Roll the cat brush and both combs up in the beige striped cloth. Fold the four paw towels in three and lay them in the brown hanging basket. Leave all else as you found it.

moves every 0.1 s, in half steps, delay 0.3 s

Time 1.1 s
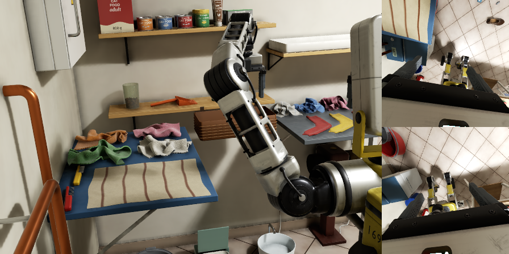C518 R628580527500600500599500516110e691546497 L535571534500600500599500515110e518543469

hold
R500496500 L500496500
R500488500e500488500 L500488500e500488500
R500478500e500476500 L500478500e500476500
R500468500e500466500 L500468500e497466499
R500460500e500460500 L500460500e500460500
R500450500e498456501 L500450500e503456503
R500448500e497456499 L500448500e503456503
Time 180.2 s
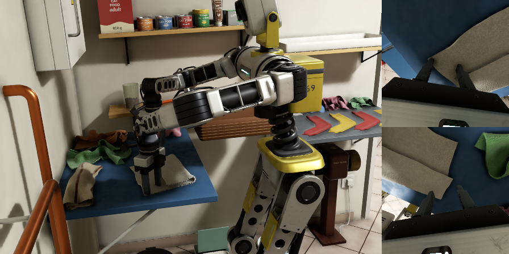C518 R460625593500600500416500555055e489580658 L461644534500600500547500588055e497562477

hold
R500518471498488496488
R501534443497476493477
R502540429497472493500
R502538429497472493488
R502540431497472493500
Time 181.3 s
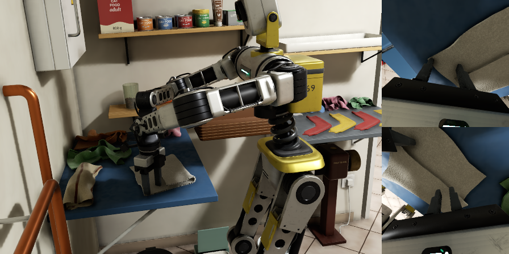C518 R461635570509600497404509527020e483586638 L461644534500600500548500588055e497562477

R500522500
R500514500
R500508500
R500508500
hold
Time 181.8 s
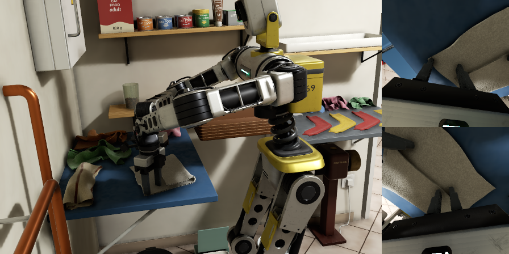C518 R461642570509600497404509526020e484589638 L461644534500600500548500588055e497562477

hold
hold
R502504499500500500504
R504504498501500502508
hold
R504504500500500500504
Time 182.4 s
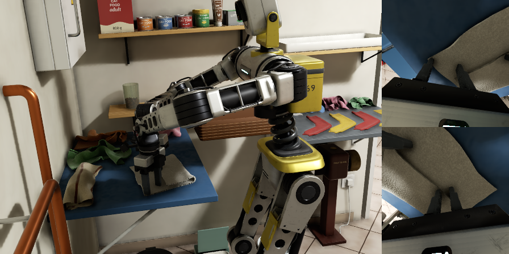C518 R461644570509600497404509526020e484589638 L461644534500600500548500588055e497562477

R506504499500500500500
R506504499501500502504
R506504499
R506504499503500501505
R506504499
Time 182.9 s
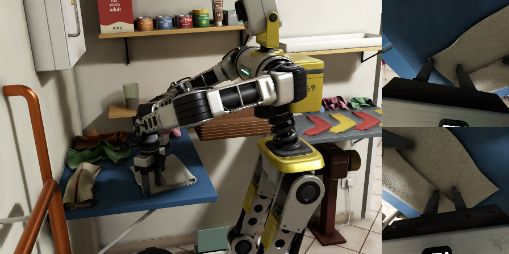C518 R462644569507600497404508526032e484589638 L461644534500600500547500588055e497562477

R506504499501500502504
R506504499
R506504499
hold
R503502501
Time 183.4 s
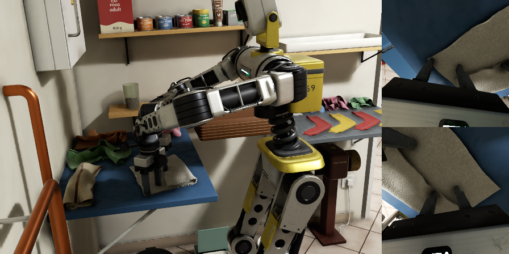C518 R463644569505600498404505526044e484590638 L461644534500600500547500588055e497562477

R503494501
R503484501
R500478500
R496476502501502502504
R482470514501512502500e494480511
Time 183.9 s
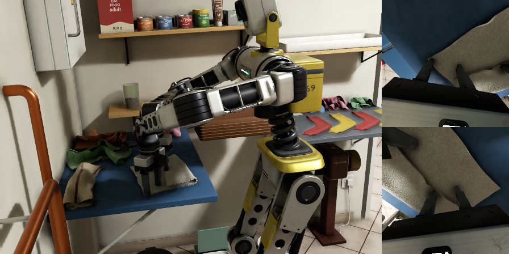C518 R464643569505600498404505526044e484590638 L461644534500600500548500588055e497562477

R467466530502522504503e495478519
R460464537502528504500e497476523
R462464537502528504504
R460464537502528504500
R463466536502526504500
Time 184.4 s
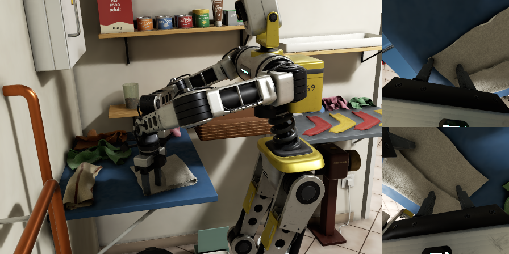C518 R461636572503600499406503534051e483586641 L461644534500600500548500588055e497562477

R477480523503516501500
hold
hold
R500500500501500502500
hold
